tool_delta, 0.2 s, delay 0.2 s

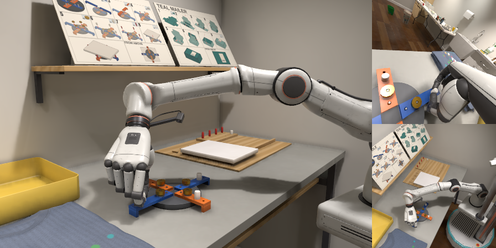R -116 334 727, 1 100 0, -9 0 -100, 0, tips 25 51 152, 28 81 156, 9 64 89, -15 61 80, -31 59 73. Base. Camera 358, 0 18 98, 100 0 0

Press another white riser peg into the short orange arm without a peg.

R501500511500500500500t504523487i502478488m500500500r500500500l501500500 B500500500
